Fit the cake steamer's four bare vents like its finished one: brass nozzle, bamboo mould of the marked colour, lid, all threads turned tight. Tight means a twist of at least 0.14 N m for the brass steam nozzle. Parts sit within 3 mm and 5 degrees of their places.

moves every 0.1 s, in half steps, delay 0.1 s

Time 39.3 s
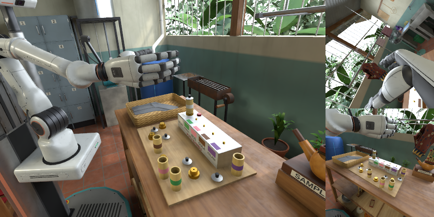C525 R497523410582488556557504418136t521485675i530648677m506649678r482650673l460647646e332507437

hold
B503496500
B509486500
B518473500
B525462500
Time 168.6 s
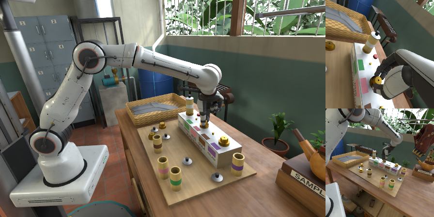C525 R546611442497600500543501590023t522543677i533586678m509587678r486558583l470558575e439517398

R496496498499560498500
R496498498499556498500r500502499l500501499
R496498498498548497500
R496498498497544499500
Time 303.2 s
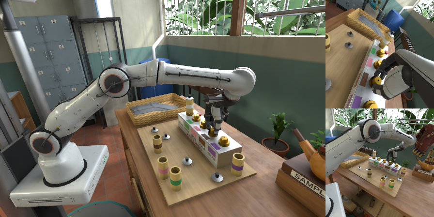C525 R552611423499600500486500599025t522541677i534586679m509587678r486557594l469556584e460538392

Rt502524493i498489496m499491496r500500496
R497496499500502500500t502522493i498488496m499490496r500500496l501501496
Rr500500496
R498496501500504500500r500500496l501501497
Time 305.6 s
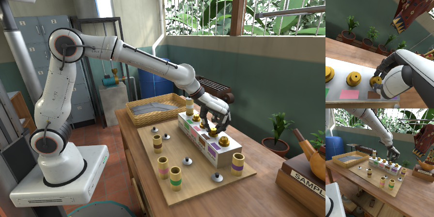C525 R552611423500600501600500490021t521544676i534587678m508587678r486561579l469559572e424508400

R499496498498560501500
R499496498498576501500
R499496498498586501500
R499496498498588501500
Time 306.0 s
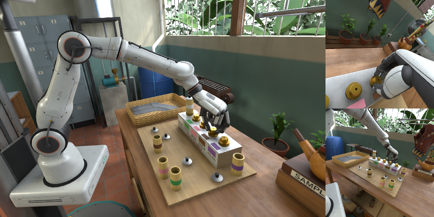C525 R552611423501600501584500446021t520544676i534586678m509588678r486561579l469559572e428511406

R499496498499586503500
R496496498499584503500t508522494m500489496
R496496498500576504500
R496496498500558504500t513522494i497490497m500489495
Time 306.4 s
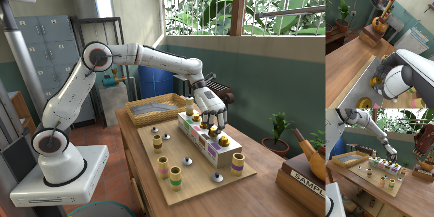C525 R552611423502600500528500404020t514545676i535585678m509588678r486561579l469559572e445526416

R496498498500538504500
R495498498501518502500t514521494m499487494
hold
Rt515521494i497489496
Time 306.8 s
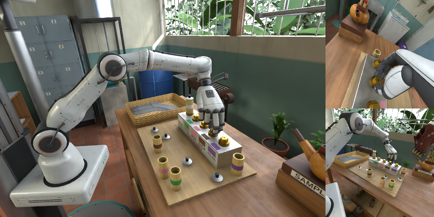C525 R552611423501600500505500400021t515545676i534585678m510589678r486561579l469559572e449531418

hold
Rt511514497i498492498m499492497
R496498498500504500500t502503499i499498499m500498499
Rt499499500i500501500m500501500
Rt499499500i500501500m500502500
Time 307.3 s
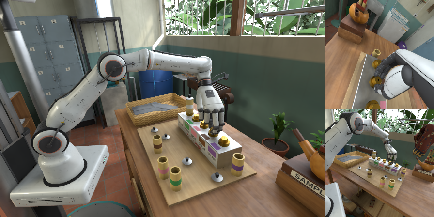C525 R552611423501600500504500400022t515544676i535586678m509589678r486561579l469559572e450531418

R497494499t500498500i500502500m500502500
R498484497501496502500t500498500i500502500m500502500
R500474491500486500500t502494500i499508500m500506500r500499502l500499502
R504462479500462500500t504491501i499511500m500509500r500495505l501496504
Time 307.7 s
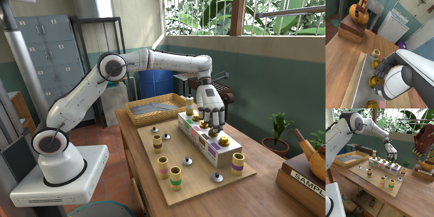C525 R552609423500600500507500400027t515542676i535589678m510592678r486561579l469559572e450531418

R509460467500442500500t505493501m500507500r500499507l500499506
R510466460500432500500t504496500i500504500r500499505l500499504
R510478457499428498500r500499503l500501505
R512484456501428497500r499501505l501498506
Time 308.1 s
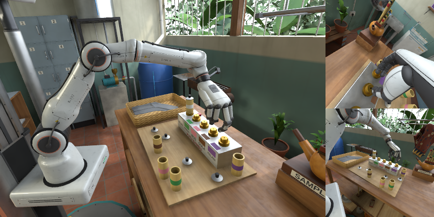C525 R554602416499600500549501413044t520534677i534599678m510599678r486559586l469557578e440520411

R511492455501426497500t501500500r499501505
R510508457501426497500r500501504l501499504
R511524462503432498500
R508534473502448496500r500499502
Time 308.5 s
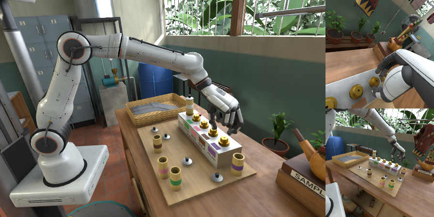C525 R557603407498600500588501452044t521534677i534599678m510600678r486559592l470555584e429511401

R504536482501466497500
R498530492501484497500r500499501
R498520497r500499501
R496510498501500497500
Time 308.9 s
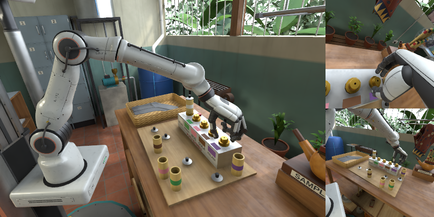C525 R558610404499600500596501472044t521534677i534599678m510600678r486558593l470556585e429510397

R499500498
hold
hold
R497500499t500504500i500495500m499495500
R496502498t500505500i500494500m499494500
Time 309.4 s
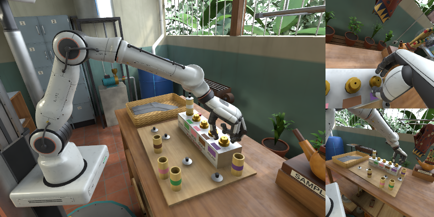C525 R558611404500600500596500472044t521534677i534599678m510599678r486557594l470556585e429510397

R498500497500502500500i500494500m500494500
Rt500504500i500494500m500494500
Rt500504500i500494500m500494500
R497498499500502500500t500504500i500494500m500494500
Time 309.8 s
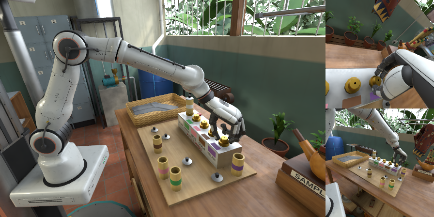C525 R558611404500600500596500471029t521540677i534590678m509590678r486557594l470556585e429510397

Rt500504500i500494500m500494500
Rt500499500i499498500m500498500
R497500499500502500500t501507498i499496498m500496498r500500498l500500498
Rt501516496i498492497m500493496r500500496l501500496
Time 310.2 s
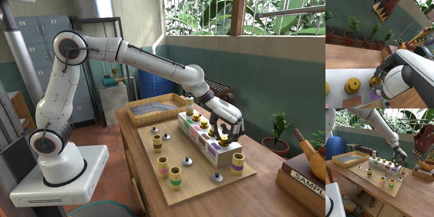C525 R558611404500600500595500470025t521541677i534587679m509587679r486557594l470556585e429510397

Rt502522493i498489496m499490495r500500496
R497498499500504500500t502520494r500500496l501501496
R497498499500514500500t502521494i498488497m499490496r500500496l501501496
R497498499500526500500r500501496
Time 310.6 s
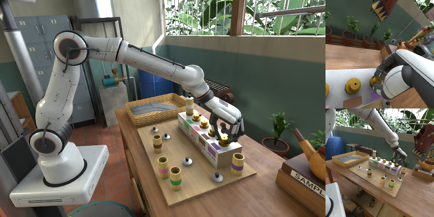C525 R558611404500600500594500467022t521543676i534587678m508587678r486557589l470556580e429511398

R497498499501546502500r500501496l500501497
R497498499501564502500t505520494r500501496l500501497
R496498498498572501500
R496498498498570501500t511520495i498491497m500488495r500501496l500501497
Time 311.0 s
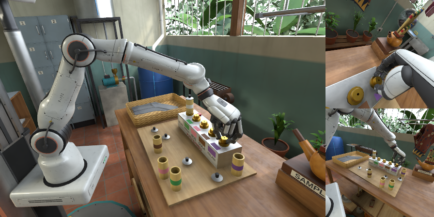C525 R559611404501600501576500435020t515544675i534584678m508588678r486558584l470558576e432513401

R497498499499558503500
R496498500499540503500t515519495r499501497l500501497
R498498501499522503500t516519495i497490496r499502498
hold
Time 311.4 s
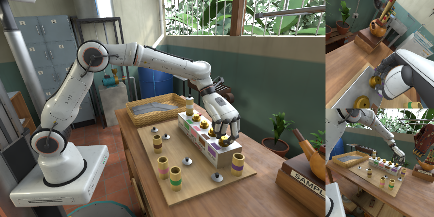C525 R558611404501600500546500411019t513545675i535585678m509586677r486559580l469559573e440519406

Rt516519495i496489496r500502499
hold
Rt512515496i497491497m499492497
R498498501500502500500t503505499i500497499m500497499
Rt499500500i501500500m500501500r500499500
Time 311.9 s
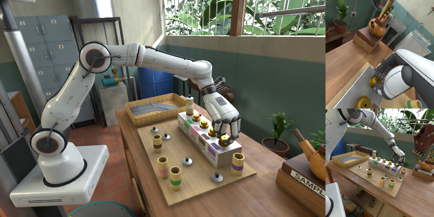C525 R558611404500600500546500411021t516544676i534586678m509586678r486561579l469559572e441520406

R497498499500504500500t499499500i500501500
R497496499t499498500i500502500m500501500
R496484500500500500500t500498500i500502500m500502500
R489468501t501495500i500507500m500506500r500500502l500499502
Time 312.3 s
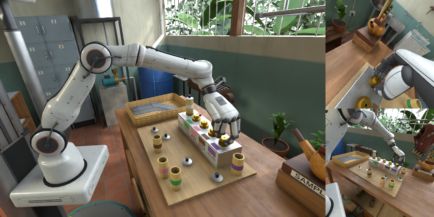C525 R558611404500600500544500410025t515542676i535589678m509589678r486560579l469559572e442520407

R469454506501498497500t504490500i500513499m500512499r500499505l500499504
R447456512502498495500t505485501i499517500m500516500l500498504
R420470520501498490500t504482501i499517500m500517500r500498509l501498508
R400488527502500487500t503487500i499512500m500513500l501499505
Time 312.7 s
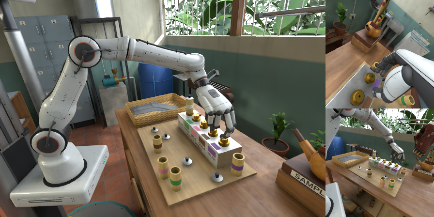C525 R550602406504600501545499411052t519530676i535604678m509604678r486558584l469557576e434514406

R392502529502500487500m500507500r500499506l501500505
R389512528502498487500r500500503
R383516529502498487500i499501500r500500503l500500502
R377518530504500486500l500500502
